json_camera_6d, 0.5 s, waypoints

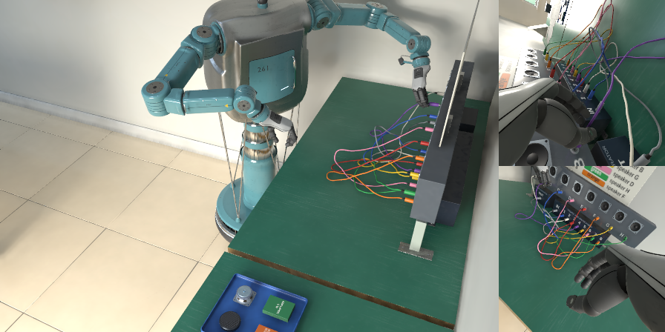R 111 -87 1577, 11 61 79, 97 12 -23, 24, tips 15 27 124, 21 67 125, 4 66 125. L 679 -248 1807, 47 77 43, 43 -63 65, 18, tips 15 -30 124, 21 -63 125, 4 -63 125. Base. Camera 1114, -4 -78 -62
{"right": {"position": [0.111, -0.087, 1.577], "rotation": [0.236, -0.785, 0.573, 0.966, 0.125, -0.228], "gripper": 0.024, "thumb": [0.015, 0.027, 0.124], "index": [0.021, 0.067, 0.125], "middle": [0.004, 0.066, 0.125]}, "left": {"position": [0.679, -0.248, 1.807], "rotation": [-0.775, 0.119, 0.620, 0.426, -0.626, 0.653], "gripper": 0.018, "thumb": [0.015, -0.030, 0.124], "index": [0.021, -0.063, 0.125], "middle": [0.004, -0.063, 0.125]}, "base": [0.000, 0.000, 0.000]}

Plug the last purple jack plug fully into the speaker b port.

{"right": {"position": [0.111, -0.087, 1.577], "rotation": [0.237, -0.784, 0.574, 0.966, 0.125, -0.228], "gripper": 0.024, "thumb": [0.015, 0.027, 0.124], "index": [0.021, 0.067, 0.125], "middle": [0.004, 0.066, 0.125]}, "left": {"position": [0.673, -0.251, 1.813], "rotation": [-0.731, 0.231, 0.642, 0.428, -0.578, 0.695], "gripper": 0.018, "thumb": [0.016, -0.030, 0.125], "index": [0.021, -0.063, 0.125], "middle": [0.004, -0.064, 0.125]}, "base": [0.000, 0.000, 0.000]}
